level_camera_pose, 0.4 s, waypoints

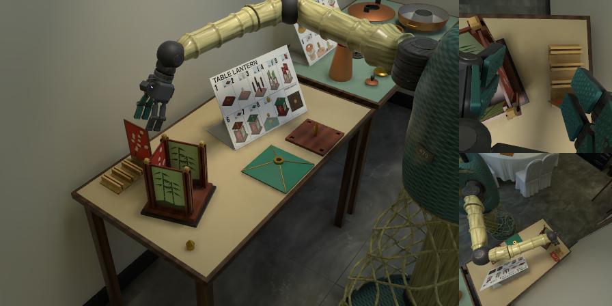R -274 925 1314, -38 89 -27, -57 0 82, 70. Base. Camera 1222, -1 63 78, 100 1 0
R431731579462589473443500582070 B500500500

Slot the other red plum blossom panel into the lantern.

R423733590448585503505500600070
